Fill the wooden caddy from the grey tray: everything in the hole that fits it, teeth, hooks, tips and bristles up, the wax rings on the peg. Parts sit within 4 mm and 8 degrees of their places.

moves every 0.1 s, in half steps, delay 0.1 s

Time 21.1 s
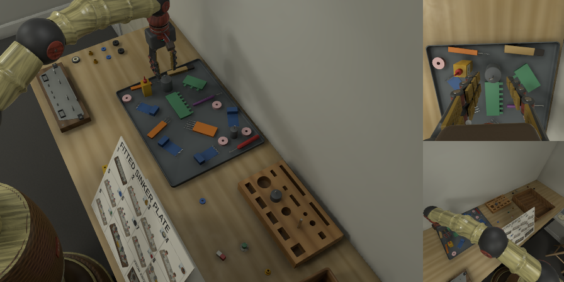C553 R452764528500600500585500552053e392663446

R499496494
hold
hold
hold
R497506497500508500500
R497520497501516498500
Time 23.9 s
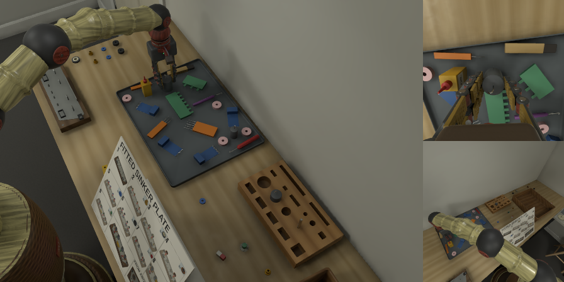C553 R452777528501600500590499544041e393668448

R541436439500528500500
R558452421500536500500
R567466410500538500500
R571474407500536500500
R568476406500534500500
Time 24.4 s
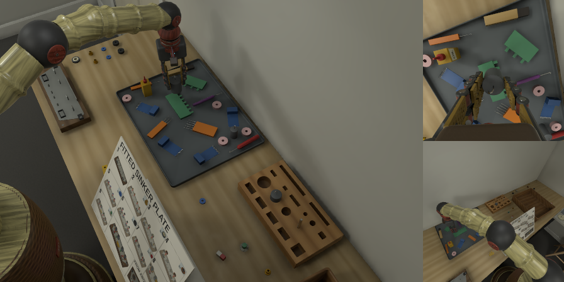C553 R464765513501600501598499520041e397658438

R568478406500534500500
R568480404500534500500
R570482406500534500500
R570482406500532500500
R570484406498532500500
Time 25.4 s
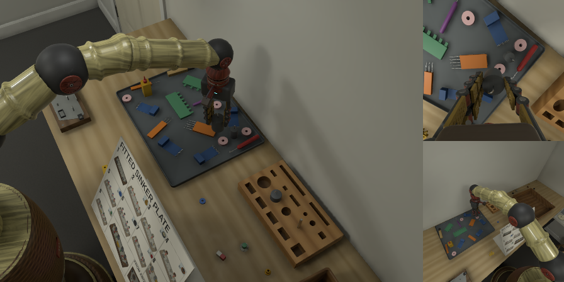C553 R502760465501600500592500461041e415655414

R570492406500534500500
R570496406500534500500
R570498406500534498500
R568502406500534498500
R567506408500536498500
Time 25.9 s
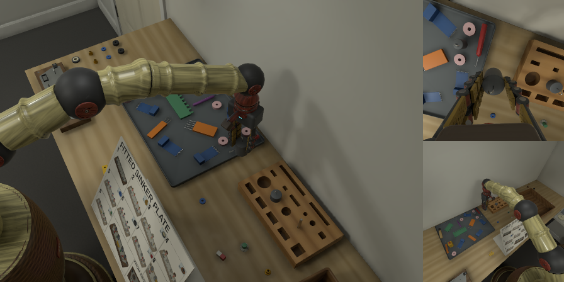C553 R520760441500600500576500435041e425662403

R561514416500536500500
R549522429500532500500
R532522452500524498500
R516514474500516498500
R504502489500510498500
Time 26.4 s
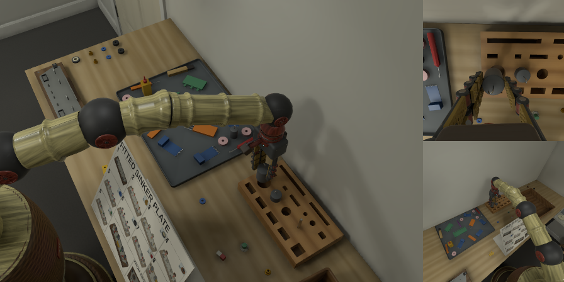C553 R535765422500600501555501416041e435674394

hold
hold
R496496499
R496500499
hold
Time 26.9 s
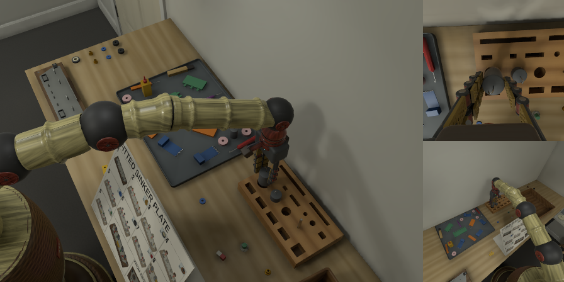C553 R536767421500600500551500414041e435675394

hold
hold
R495494497
R495498497
R495504497
R495508497
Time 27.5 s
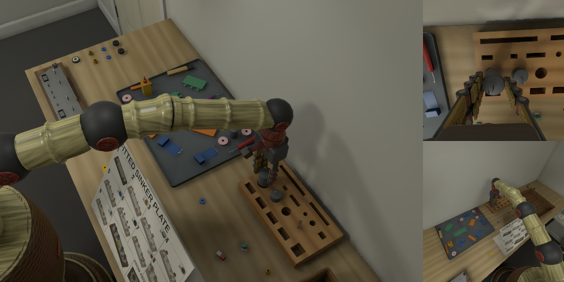C553 R536768421500600500551500414041e435675394

R495508497
R498504499
R498498499
hold
hold
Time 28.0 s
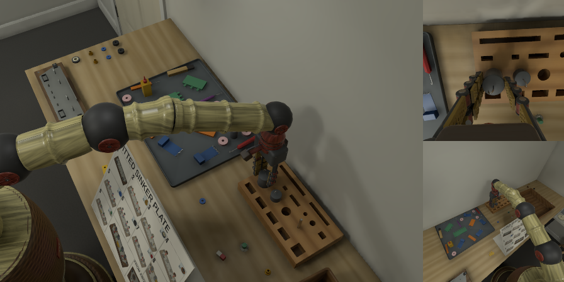C553 R536771421500600500551500414041e436677394

R495504497
R497514497
R497518497
R497514497500500500510
R495504497
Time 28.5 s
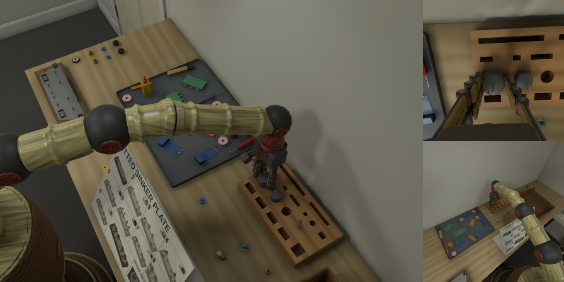C553 R536775421500600500551500414041e436679394

hold
hold
hold
hold
R498500499
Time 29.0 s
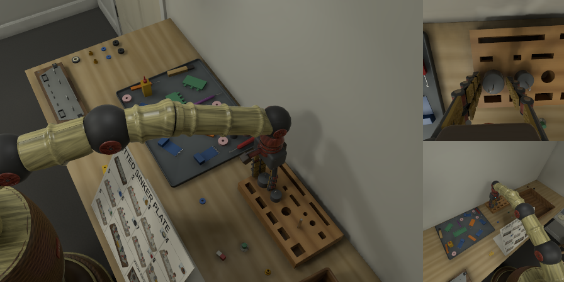C553 R536775421500600500551500414051e436679394

hold
hold
hold
R497484497
R497468497
R496438501500498498500
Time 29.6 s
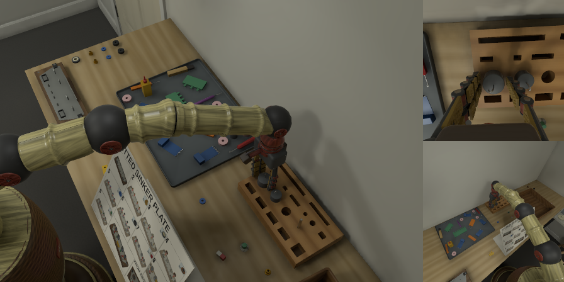C553 R536774421500600500551500414051e436679394

R490418511501494498487
R479412534505488495500
R468422557508482492500
R457444582510480491500
R451464600510478491500
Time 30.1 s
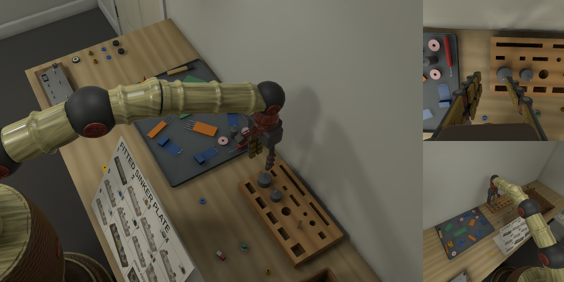C553 R532755430505600504559500419046e430666396

R449486606510478491500
R449498608510478489500
R446510605510480489500
R449522600510480489500
R456536584510482491500
